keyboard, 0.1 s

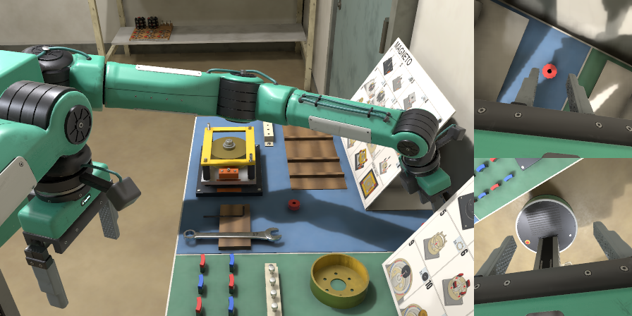R -202 446 426, 0 100 0, -31 0 -95, 110. L 398 662 776, 38 92 10, 25 0 -97, 39. Base. Camera 731, -1 57 82, 100 2 0

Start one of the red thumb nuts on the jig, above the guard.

L> f2
